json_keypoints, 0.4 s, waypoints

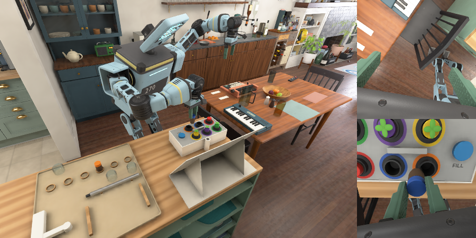R 468 -81 168, 0 0 -100, -18 -98 0, 28. L 425 440 389, 0 0 -100, 0 -100 0, 110. Base. Camera 899 -831 756, -47 66 -58, 81 59 1
{"right": {"points": [468.1, -80.4, 287.9, 472.1, -57.2, 167.8, 463.6, -104.3, 168.0]}, "left": {"points": [425.0, 440.1, 508.9, 424.9, 374.9, 389.1, 424.8, 504.9, 388.8]}, "base": [0.0, 0.0, 0.000]}

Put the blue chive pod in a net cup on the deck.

{"right": {"points": [489.9, -32.2, 288.2, 491.7, -22.7, 168.2, 488.3, -42.4, 168.3]}, "left": {"points": [424.8, 440.0, 508.8, 424.8, 374.6, 389.0, 424.7, 504.6, 388.6]}, "base": [-0.1, -0.2, 0.000]}
